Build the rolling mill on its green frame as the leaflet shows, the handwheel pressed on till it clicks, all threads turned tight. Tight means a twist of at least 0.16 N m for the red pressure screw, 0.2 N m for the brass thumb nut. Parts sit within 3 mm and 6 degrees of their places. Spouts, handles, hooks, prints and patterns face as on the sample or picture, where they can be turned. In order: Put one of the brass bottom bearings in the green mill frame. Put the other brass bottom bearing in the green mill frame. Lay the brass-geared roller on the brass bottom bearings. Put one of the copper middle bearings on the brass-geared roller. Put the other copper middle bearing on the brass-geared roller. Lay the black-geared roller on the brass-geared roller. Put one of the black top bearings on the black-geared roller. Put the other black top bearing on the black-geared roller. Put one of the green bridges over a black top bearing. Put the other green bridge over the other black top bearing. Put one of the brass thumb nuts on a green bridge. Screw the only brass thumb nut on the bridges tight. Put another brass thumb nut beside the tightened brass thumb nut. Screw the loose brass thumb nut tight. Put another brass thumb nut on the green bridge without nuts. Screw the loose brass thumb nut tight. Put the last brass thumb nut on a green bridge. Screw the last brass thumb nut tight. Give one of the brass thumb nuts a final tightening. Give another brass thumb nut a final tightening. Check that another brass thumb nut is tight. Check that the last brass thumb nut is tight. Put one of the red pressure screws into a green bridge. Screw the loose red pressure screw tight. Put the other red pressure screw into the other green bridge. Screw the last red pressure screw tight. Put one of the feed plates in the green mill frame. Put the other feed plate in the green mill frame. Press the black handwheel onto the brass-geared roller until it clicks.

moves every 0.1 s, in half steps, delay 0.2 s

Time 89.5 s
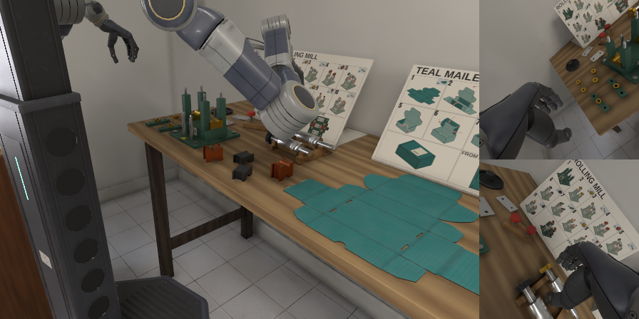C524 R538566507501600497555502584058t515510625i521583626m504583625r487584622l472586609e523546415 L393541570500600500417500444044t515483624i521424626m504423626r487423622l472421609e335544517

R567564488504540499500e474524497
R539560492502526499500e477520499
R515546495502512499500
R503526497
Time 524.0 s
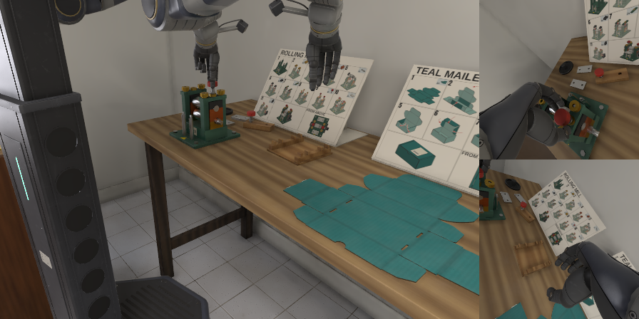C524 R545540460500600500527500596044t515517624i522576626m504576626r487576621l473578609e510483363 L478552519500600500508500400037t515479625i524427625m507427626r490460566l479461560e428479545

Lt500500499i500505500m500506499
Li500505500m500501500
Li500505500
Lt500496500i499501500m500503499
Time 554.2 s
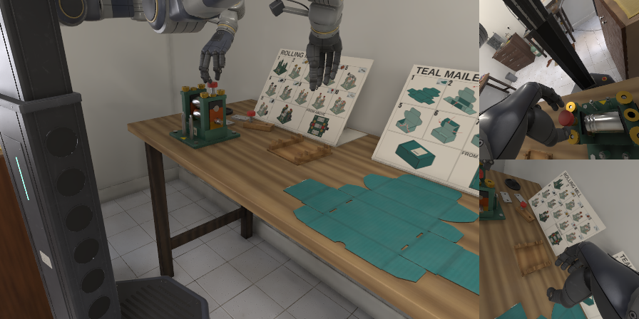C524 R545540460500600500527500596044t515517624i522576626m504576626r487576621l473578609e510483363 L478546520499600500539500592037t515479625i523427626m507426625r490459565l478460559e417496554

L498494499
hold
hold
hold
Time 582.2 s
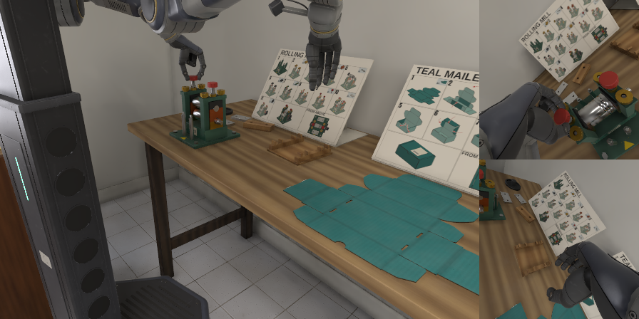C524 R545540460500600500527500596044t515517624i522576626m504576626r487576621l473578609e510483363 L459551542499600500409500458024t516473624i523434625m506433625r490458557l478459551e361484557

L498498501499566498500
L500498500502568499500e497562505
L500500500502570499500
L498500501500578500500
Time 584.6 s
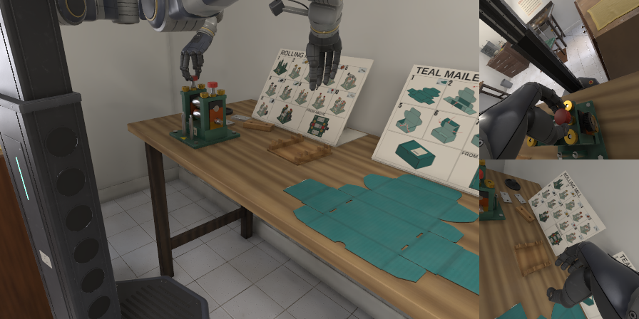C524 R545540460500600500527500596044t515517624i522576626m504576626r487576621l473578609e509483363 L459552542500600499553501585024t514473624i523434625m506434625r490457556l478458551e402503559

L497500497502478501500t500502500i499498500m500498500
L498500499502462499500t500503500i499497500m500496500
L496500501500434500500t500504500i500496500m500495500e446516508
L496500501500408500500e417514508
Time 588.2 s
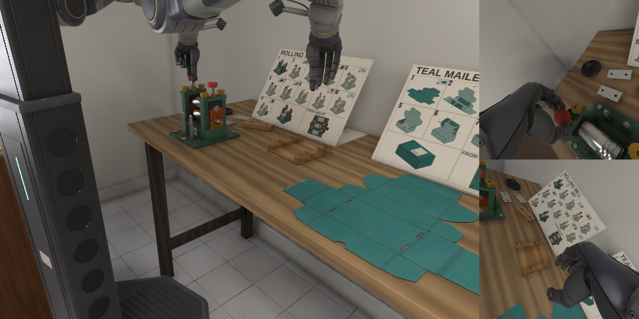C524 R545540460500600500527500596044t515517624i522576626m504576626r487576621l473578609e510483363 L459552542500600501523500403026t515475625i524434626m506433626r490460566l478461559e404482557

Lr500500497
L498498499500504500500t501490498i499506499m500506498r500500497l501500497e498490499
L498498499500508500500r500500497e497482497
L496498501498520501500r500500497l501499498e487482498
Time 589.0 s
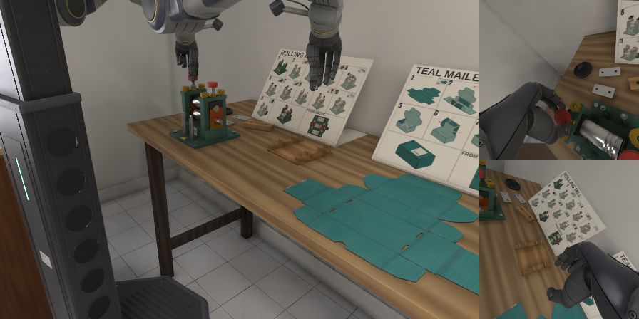C524 R545540460500600500527500596044t515517624i522576626m504576626r487576621l473578609e510483363 L460552542500600500494500400024t516474624i524434626m506434625r490460559l479461554e397478558

L496500499500598500500t500488497i499506498m500506498l500499499e380518504
L498500499500590500500t500487497i499507498m500507498r500499499l500499499e386546503
L498500499499580498500t500486497i499508498l500499499
L498500499499574498500t500486496r499499499l500499499e423528487
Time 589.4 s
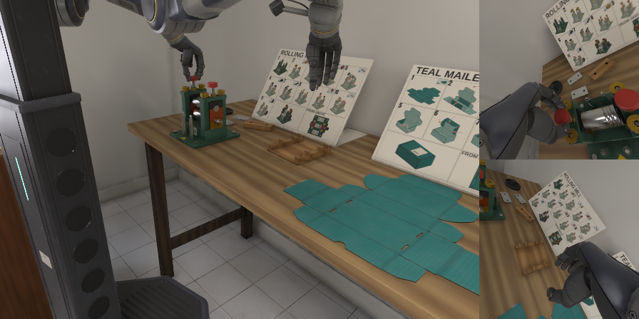C524 R545540460500600500527500596044t515517624i522576626m504576626r487576621l473578609e510483363 L459552542499600500429499429024t516473624i524434625m506434625r490459557l479460552e373480559

L498500499500572500500r499499499e436528488
L498500499498568501500l500499500
L498500501499568498500
L498498501499568498500
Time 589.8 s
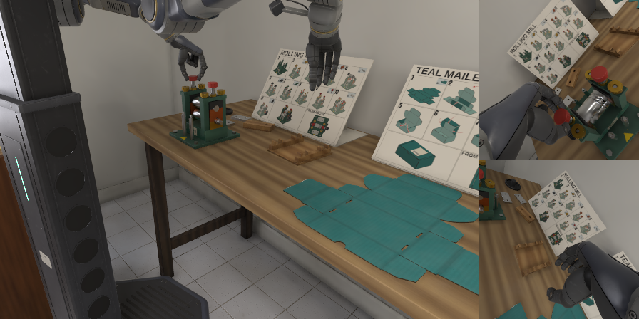C524 R545540460500600500527500596044t515517624i522576626m504576626r487576621l473578609e510483363 L459552542499600500403499476024t516473624i524434626m506434625r490458556l478459551e359485556

L498498501500568500500e497560505
L498500499500568500500
L498500499502578499500
L498498499502592499500
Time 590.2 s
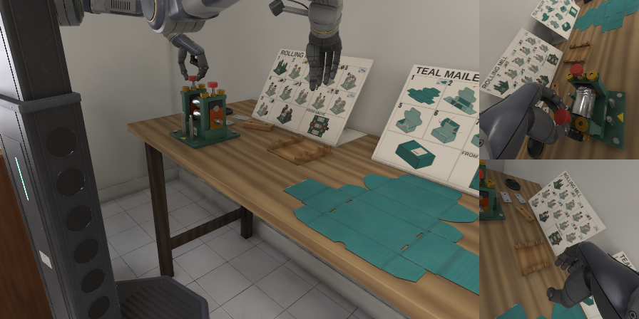C524 R545540460500600500527500596044t515517624i522576626m504576626r487576621l473578609e510483363 L459552542500600499403500526024t516473624i524434626m506434625r490458556l478458551e358496557

L499498498500600500500e572540518
L499498498500604500500e591518519
L498498499500604500500
L498498499502604499500e601492510
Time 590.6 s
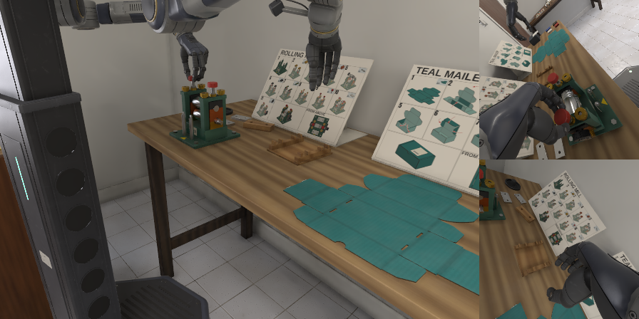C524 R545540460500600500527500596044t515517624i522576626m504576626r487576621l473578609e510483363 L459552542500600499445500583024t516473624i524435626m506434626r490458556l478458551e372505560

L499498498502604499500
L499498498502604499500e603474496
L498498499500592500500e588450493
L498498499502574499500e570434490
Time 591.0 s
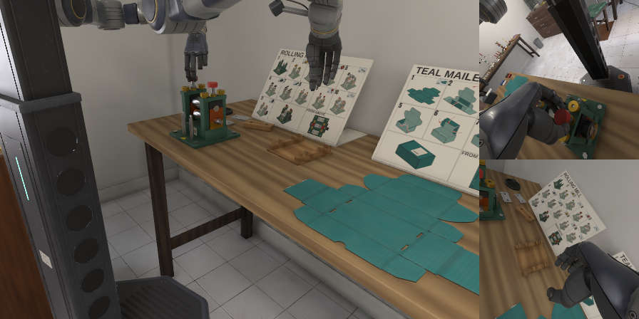C524 R545540460500600500527500596044t515517624i522576626m504576626r487576621l473578609e509483363 L459552542500600499520501598024t516474624i524435626m506434625r490458556l478458551e393503561

L498498499502546499500e543452491
L498498499502520501500
L498498499t498485496r500499500
L498498499502500499500
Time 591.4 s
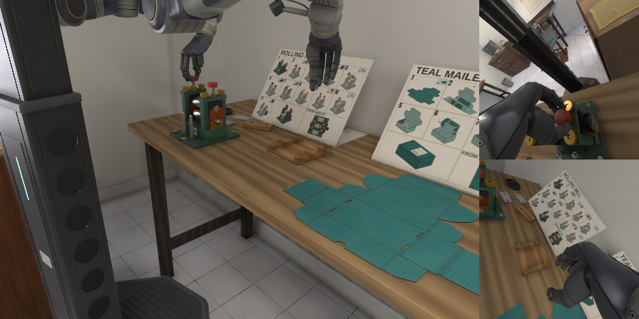C524 R545540460500600500527500596044t515517624i522576626m504576626r487576621l473578609e509483363 L459552542500600499554501584024t517474624i524435626m506435625r490458556l478458551e403493559

hold
hold
Le502520501
Le498530501
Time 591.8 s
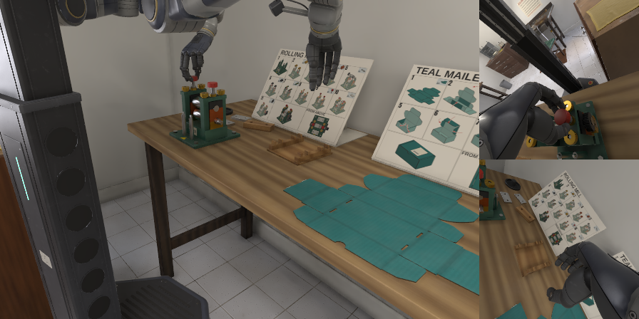C524 R545540460500600500527500596044t515517624i522576626m504576626r487576621l473578609e509483363 L459552542500600499554501584024t516474624i524435626m506435626r490457556l478458551e403493559

L498498499502498499500t499492498i499504499m500503499e500528500
L499498498502494499500t500499500i500501500m500501500
L499498498502486499500t500501500i500499500m500499500
L499500498502474499500t500502500i500497500m500497500
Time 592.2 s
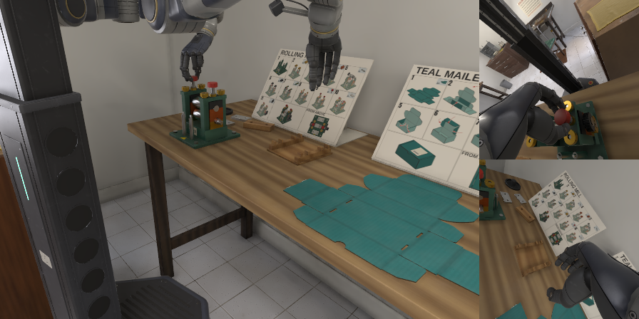C524 R545540460500600500527500596044t515517624i522576626m504576626r487576621l473578609e509483363 L459552542500600499553501585025t516474624i524434626m506434626r490457556l478458551e402499559

L498502499502454499500t500503500i500496500m500496500
L496500501502424499500t500505500i500494500m500494500r500501502l500501501e432510510
L496500501500404500500t499504500r500502503l501502503e409504508
L496500499500396500500t499501500r500503504l501503504
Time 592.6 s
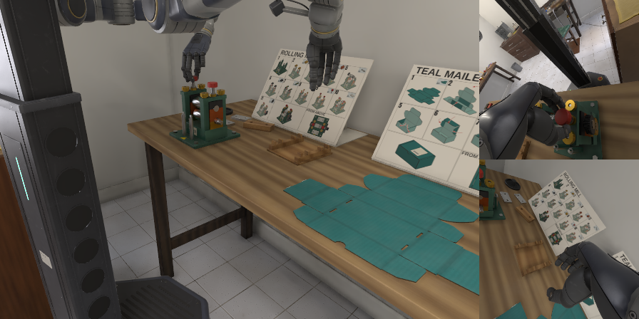C524 R545540460500600500527500596044t515517624i522576626m504576626r487576621l473578609e509483363 L460552542500600500519500598033t516478624i524429626m506430626r490457557l478458551e393501561

L496498499500396500500r500501506l501501505e396508495
L496498499499396498500e397494489
L498500501499396498500r500500504l500500503
L498500501500396500500e420466482
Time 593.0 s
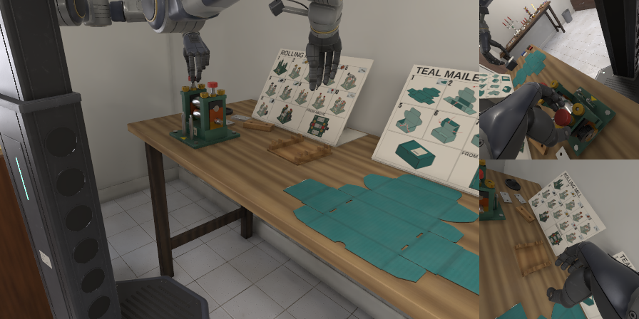C524 R545540460500600500527500596044t515517624i522576626m504576626r487576621l473578609e509483363 L459552542500600500444500583037t515479624i524427626m506427626r490459563l479461557e372501560

L498498499500404500500r500500502l500500502
L497498497501418498500r500500501
L498500499501428498500e483426486
L498500499500434500500e498444492
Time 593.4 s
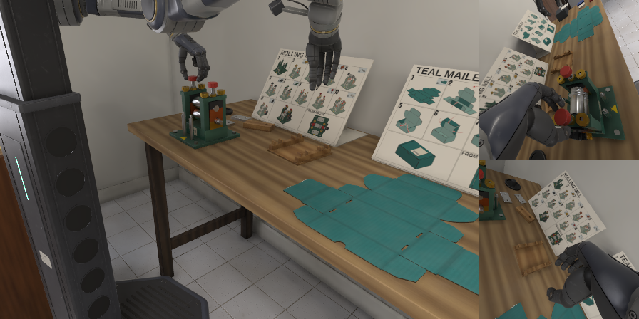C524 R545540460500600500527500596044t515517624i522576626m504576626r487576621l473578609e510483363 L459552542500600500403500526037t515479624i524427626m506427626r490460566l478461559e358491557

L499500496498436501500e506482500
L499500498499436498500
L498498501500436500500
L498498501500428500500
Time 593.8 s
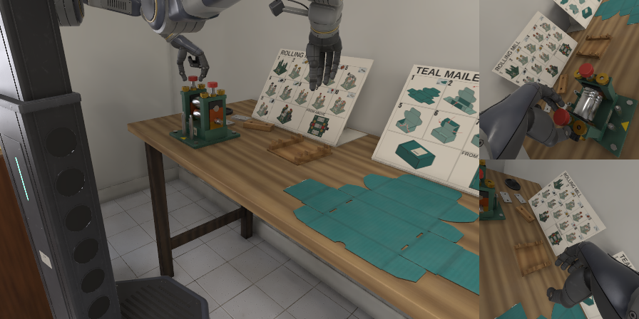C524 R545540460500600500527500596044t515517624i522576626m504576626r487576621l473578609e510483363 L459552542500600500402500478037t515479624i524427626m506427626r490460566l478461560e359483556

L500498500500420500500
L500498500500412500500e589506519
L500498500502402499500
L500498500502396499500e626508509
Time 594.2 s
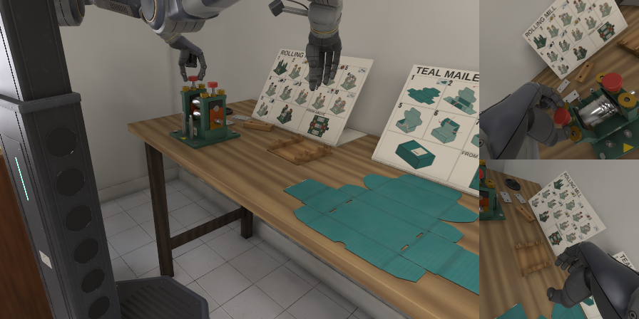C524 R545540460500600500527500596044t515517624i522576626m504576626r487576621l473578609e510483363 L459552542500600499431499428037t515479624i524427626m506427626r490460566l478461560e372484560

L499500498500396500500e621510500
L498500499501406502500e607486487
L495500497501422502500e587456476
L496498499501446502500e558456477
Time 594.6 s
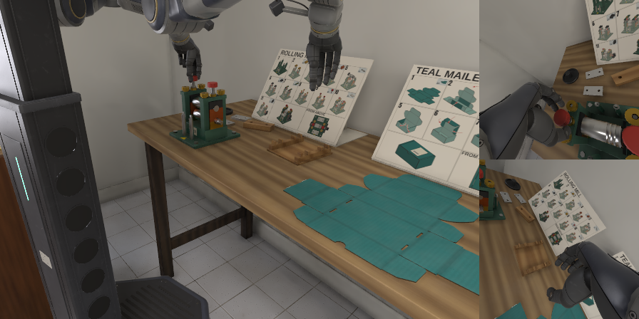C524 R545540460500600500527500596044t515517624i522576626m504576626r487576621l473578609e510483363 L460552542501600500499500400037t515479624i524427626m506427626r490460566l478461560e397484559

L498498499500476500500
L498500499498494501500
hold
hold
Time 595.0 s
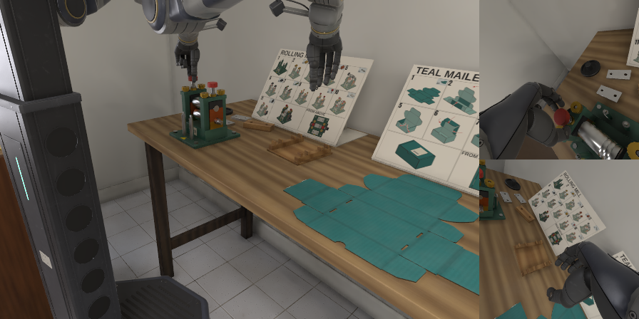C524 R545540460500600500527500596044t515517624i522576626m504576626r487576621l473578609e510483363 L460552542500600500523500403037t515479624i524427626m506427626r490460566l478461560e404479556

hold
Lt500496500i499506500m500505500
Lt500495500i499507500m500506500
Lt500495500i500507500m500506500
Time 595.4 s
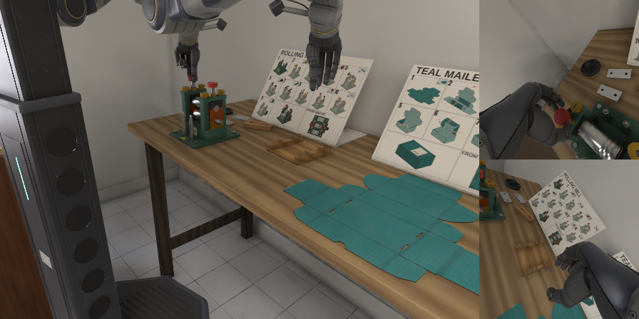C524 R545540460500600500527500596044t515517624i522576626m504576626r487576621l473578609e510483363 L460552542500600500523500403035t515478624i524428626m506428626r490460566l478461560e404479556

Lt500495500i500507499m500501499
Lt500496500i500502499
Lt500497499i499504499m500504499
Lt500492497i499506498m500507498r500500498l501500498
Lt501487496i499510497m500509497r500500497
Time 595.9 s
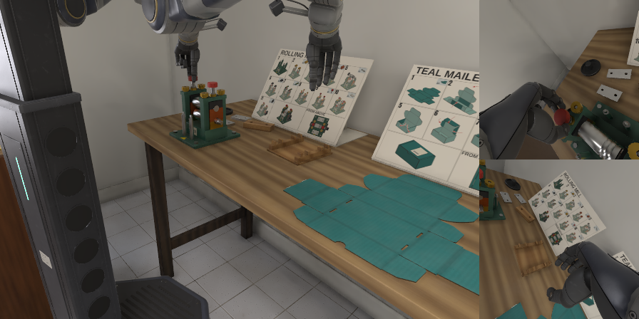C524 R545540460500600500527500596044t515517624i522576626m504576626r487576621l473578609e510483363 L460552542500600500523500403026t515474624i524433626m506432625r490460566l478461560e404479556

L496498499t501486497r500500497l501500497
L496498499500504500500i499508498m500507498r500500497
L498498499500510500500r500500497l501500498
L496498499501520498500r500500497l501500498
L496498499501536498500r500500497l500500498e471484502
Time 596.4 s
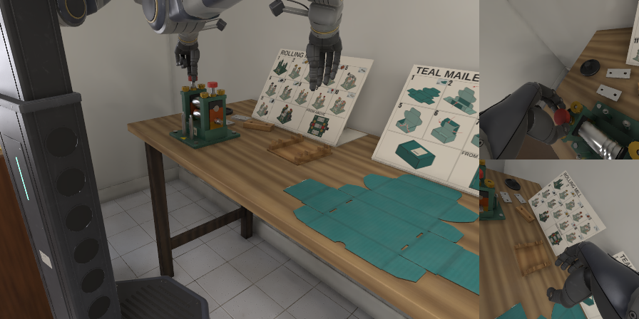C524 R545540460500600500527500596044t515517624i522576626m504576626r487576621l473578609e509483363 L460552542499600500520500402024t516473624i524434625m506433625r490460562l479461556e403479557

L496498501500564500500
L498498501500590500500t500487496r500499497l500500498e411480508
L496500499500602500500e384504509
L496500499500602500500e373534507
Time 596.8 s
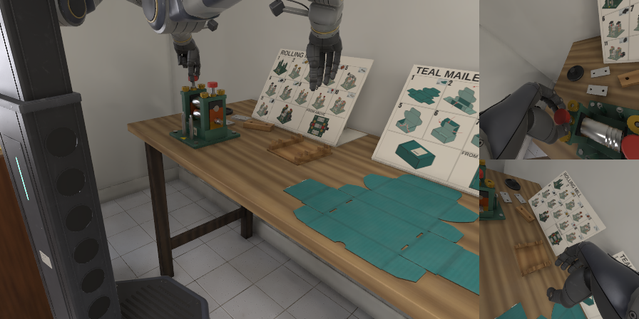C524 R545540460500600500527500596044t515517624i522576626m504576626r487576621l473578609e510483363 L460552542500600500474500403024t516473624i524435625m506434625r490460559l479461554e391475558

L498498499500598500500r500499499l500499499e375552500
L498500499499592498500
L496500499499584498500e418520483
L498498499500572500500t499487496r499499499l500499499
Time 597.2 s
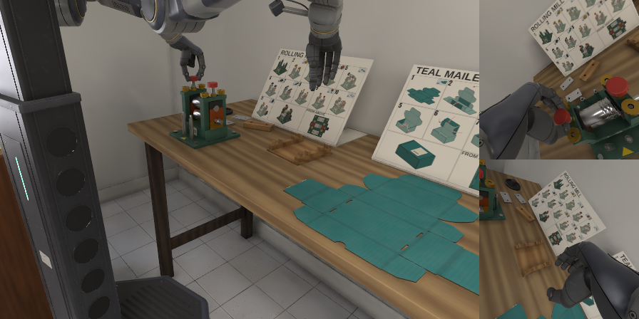C524 R545540460500600500527500596044t515517624i522576626m504576626r487576621l473578609e510483363 L459552542499600500416500446024t516473624i524435625m506434625r490459557l478460552e366482558

L498498501498566501500
L498498501498564499500
L498498501499564498500
L498498501499566498500
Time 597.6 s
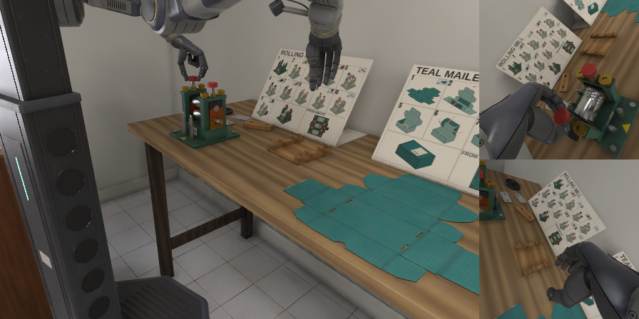C524 R545540460500600500527500596044t515517624i522576626m504576626r487576621l473578609e510483363 L459552542500600500400500496024t516473624i524435625m506434625r490458556l478459551e358485556

L498498501500570500500
L498498501500582500500e536556514
L500498500500592500500
L499498498502600499500e577532519
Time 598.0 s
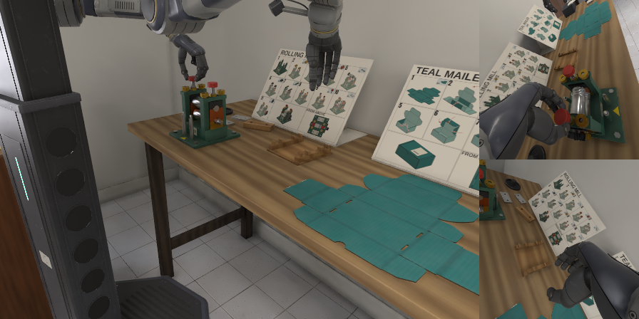C524 R545540460500600500527500596044t515517624i522576626m504576626r487576621l473578609e510483363 L459552542500600500412500548024t516473624i524435625m506434625r490458556l478459551e360498558

L498498499502604501500
L499498498501604502500e602502514
L499498498501604502500
L499498498502606501500e606486500
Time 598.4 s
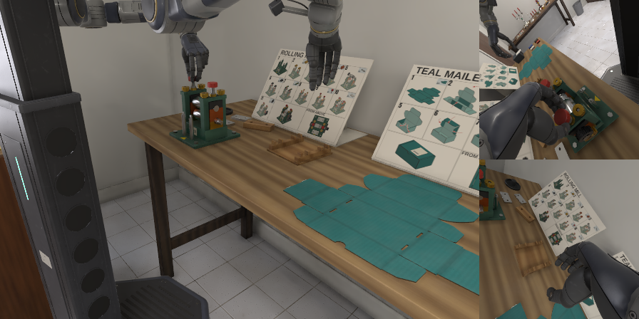C524 R545540460500600500527500596044t515517624i522576626m504576626r487576621l473578609e510483363 L459552542501600500469500595024t516473624i524435625m506434625r490458556l478459551e379503561

L499498498502602501500e600478493
L499498498501586502500e583458490
L499498498501566502500e561446488
L499496498502536501500
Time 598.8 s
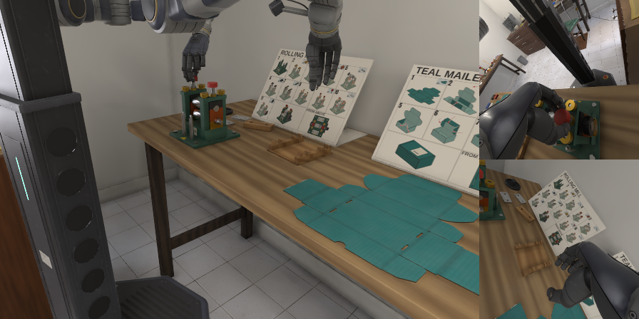C524 R545540460500600500527500596044t515517624i522576626m504576626r487576621l473578609e510483363 L459552542501600499540500592024t517473624i524435625m506434625r490458556l478459551e398498560

L498496499502512501500
Lt497486496r500499500l500499500
hold
hold
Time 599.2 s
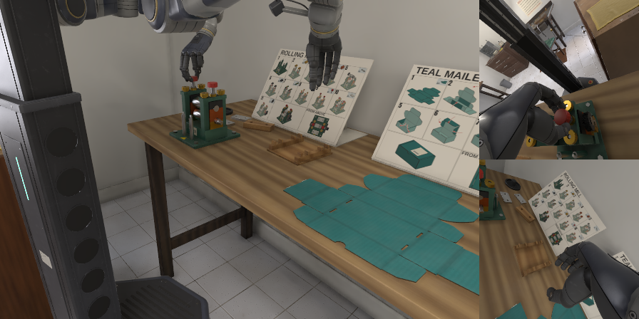C524 R545540460500600500527500596044t515517624i522576626m504576626r487576621l473578609e509483363 L459552542500600499554500584024t516473624i524435625m506434625r490458556l478459551e402494559

hold
hold
Le500514500
Le501528502
Lt499492498i499505499m500504499e502528499
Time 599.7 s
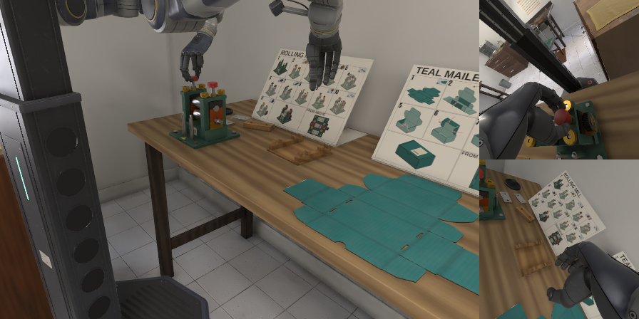C524 R545540460500600500527500596044t515517624i522576626m504576626r487576621l473578609e509483363 L459552542500600500554500584024t516473624i524435625m506434625r490457556l478458551e402494559

L499498496500496500500t500499500i500501500m500501500
L499500498500488500500t500501500i500499500m500499500
L499500498500476500500t500502500i500497500m500497500
L499500498502456499500t500503500i500496500m500496500
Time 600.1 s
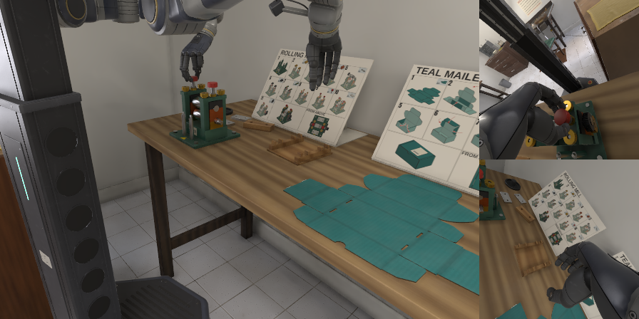C524 R545540460500600500527500596044t515517624i522576626m504576626r487576621l473578609e509483363 L459552542500600500552500586026t516475624i525434626m506433626r490457556l478458551e401499559

L498500499502426499500t500504500i500494500m500495500r500501501l500501501e434514509
L496500499499406498500t500504500i499496500r500500503l500500503e409512508
L494500502499398498500t500501500r500501504l501501504
L496500501500396500500r500503505l501502506e399506497
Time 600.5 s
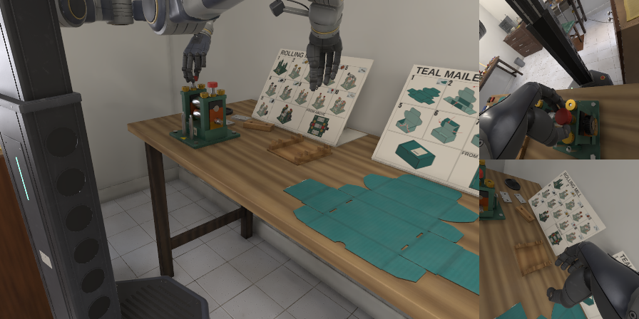C524 R545540460500600500527500596044t515517624i522576626m504576626r487576621l473578609e509483363 L460552542500600501511499599035t516478624i525429626m506428626r490458557l478458552e389501561

L498498499499396498500r500502506l501502504
L498498499499396498500r500501505l500500502e406488484
L498500499499396498500l500500501e415464481
L496500499500402500500
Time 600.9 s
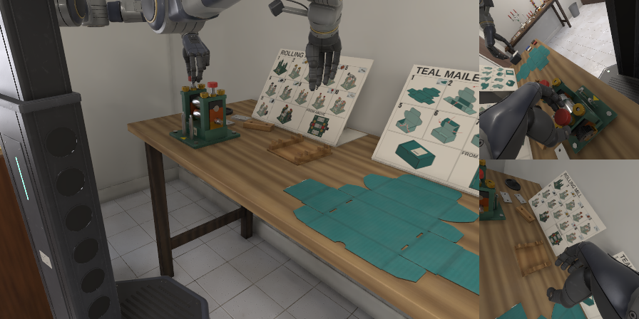C524 R545540460500600500527500596044t515517624i522576626m504576626r487576621l473578609e509483363 L460552542500600501438500578036t516479624i524428626m506427626r490460564l478460558e367501560

L498498499499416498500r500500501l501501502
L499498498499428498500l501500501e484430488
L498500499500434500500l501500501e500430492
L498500499500436500500e508472498
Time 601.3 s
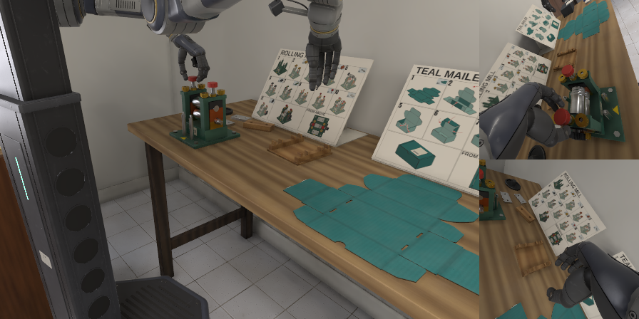C524 R545540460500600500527500596044t515517624i522576626m504576626r487576621l473578609e510483363 L459552542500600500402500521036t516479624i524428626m506427626r490460566l478461559e358488556

L499500496500434500500e514504506
L499498498500432500500
L498498501499426498500
L501498502499420498500e563504517
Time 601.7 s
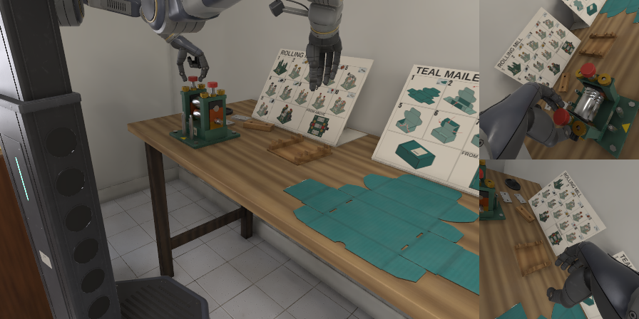C524 R545540460500600500527500596044t515517624i522576626m504576626r487576621l473578609e510483363 L459552542499600500404499472036t516479624i524428626m506427626r490460566l479461560e361484557

L500498500500412500500
L500498500502402499500
L500498500502398499500e628508508
L498498501501396502500e625506498
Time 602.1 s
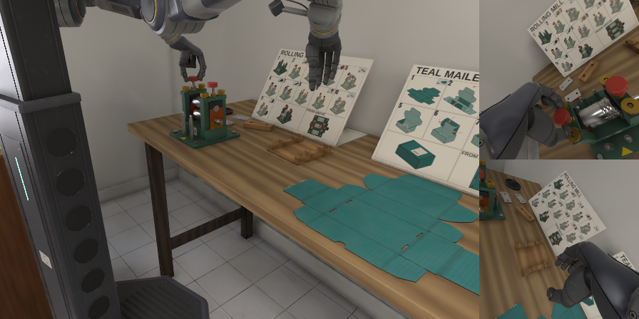C524 R545540460500600500527500596044t515517624i522576626m504576626r487576621l473578609e510483363 L459552542500600499431499427036t516479624i524428626m506427626r490460566l479461560e372486560

L498500499499404502500e609486487
L497500497501422502500e586458479
L496498499501448502500e554456480
L496498499500476500500
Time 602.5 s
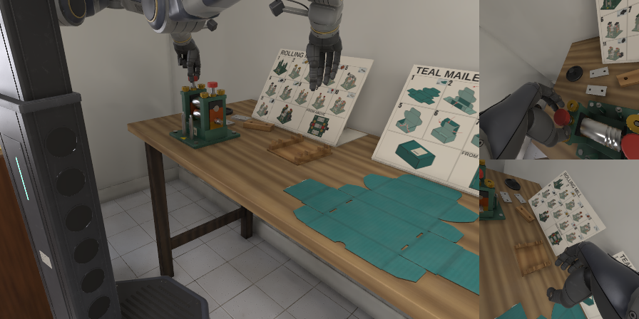C524 R545540460500600500527500596044t515517624i522576626m504576626r487576621l473578609e510483363 L460552542500600500506500400036t516479624i524428626m506427626r490460566l479461560e401483558

hold
hold
hold
Lt499496501i500506500m500506500
